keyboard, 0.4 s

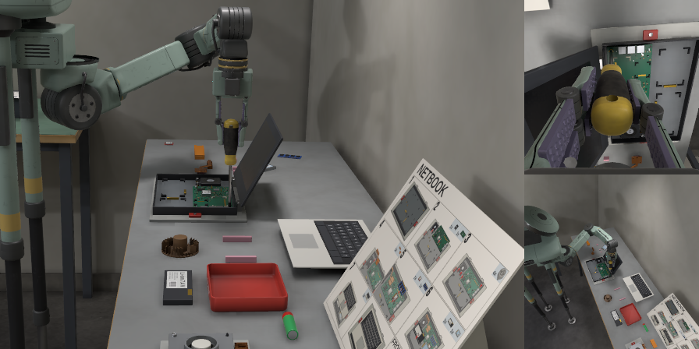R -52 406 1709, 0 100 0, -100 0 -2, 31. Base. Camera 592, 1 28 96, 100 -4 0

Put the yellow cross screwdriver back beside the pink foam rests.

> d8 r31 s10 q3 x9
